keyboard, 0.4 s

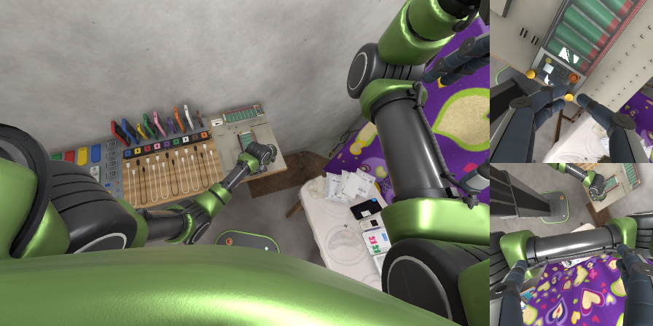R 243 192 139, 0 100 0, 17 0 99, 126, tips 0 -75 146, 12 74 147, -12 74 147. L 98 911 395, 0 100 0, 72 0 70, 15, tips 0 16 146, 12 -15 147, -12 -16 147. Base. Head 10 66. Camera 1814, 0 91 41, 100 0 0

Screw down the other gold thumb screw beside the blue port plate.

L> f2 s1 x13 thumb 0 -7 0 index 0 8 0 middle 0 8 0
